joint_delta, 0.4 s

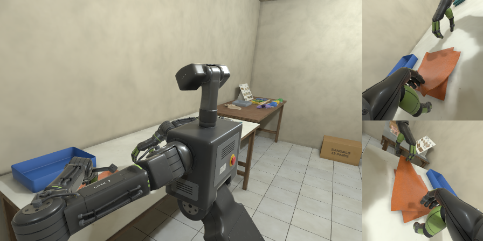R joints 76 55 -85 127 60 -47 28, 416 -83 908, 11 12 -99, 61 78 17, 49, tips 15 14 124, 21 79 125, 4 79 125, -13 80 122, -28 81 109. L joints 59 81 -69 130 71 -39 11, 402 219 905, 13 -11 -98, -73 66 -18, 50, tips 15 -15 124, 21 -79 125, 4 -80 125, -13 -80 122, -28 -82 109. Torso joints 375. Base. Camera -318 694 1438, 53 -81 -27, -83 -56 5

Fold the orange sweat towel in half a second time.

R516463477465587512364501t500500500i500500500m500499500r500499500l500500500 L495494497494491504502499t500500500i500501501m501499500r500500500l500501500 B500500500
